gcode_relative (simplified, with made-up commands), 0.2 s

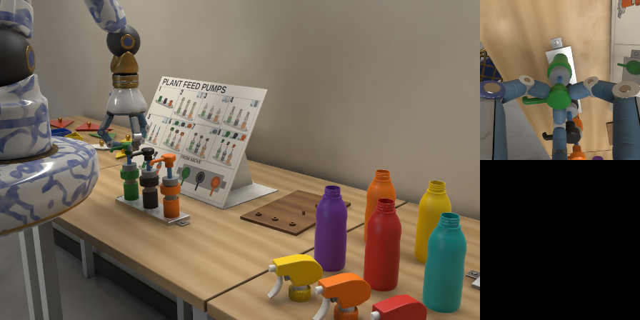R 357 85 130, -2 0 -100, 73 -68 -1, 24, tips 0 -22 130, 17 10 129, -17 9 130. Base. Camera -279 -954 435, 67 70 -27, 72 -69 -1

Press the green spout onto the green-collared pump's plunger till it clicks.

G91 G1 X0.3 Y0.2 Z0.7 A0.0 B0.0 C0.0 S28.4
M100 (thumb) 0.0 -5.5 1.3
M100 (index) 5.7 3.8 2.0
M100 (middle) -5.9 3.3 2.2
